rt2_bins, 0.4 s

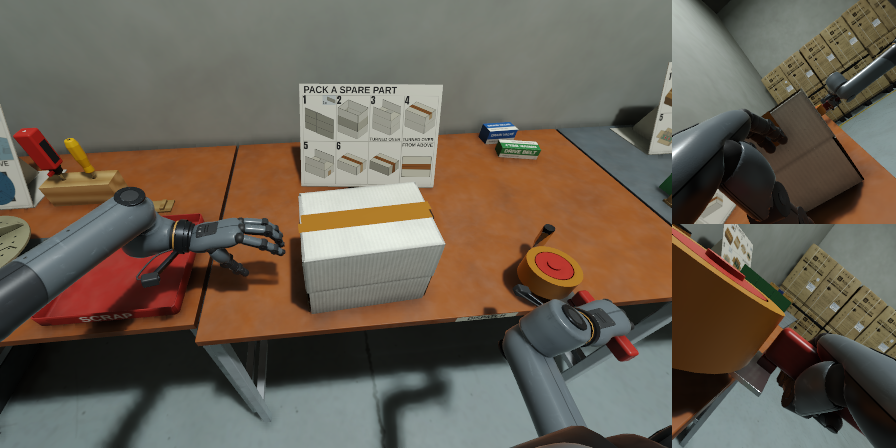R 279 -598 839, 0 -43 -90, 0 -90 43, 0, tips 29 73 88, 26 69 119, 6 32 74, -12 26 68. L 543 36 939, -10 -61 -79, 5 79 -61, 88, tips 17 6 123, 28 -99 125, 6 -99 125, -17 -99 121. Base. Head -14 46. Camera 129 -20 1441, 68 -17 -72, -25 -97 0

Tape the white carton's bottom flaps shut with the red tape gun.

0 128 128 128 127 128 128 255 128 128 128 128 128 128 128 128 128 128 128 128 129 129 115 114 121 129 20 128 128 128 128 128 128 128 128 128 128 128 128 128 128 128 128 128
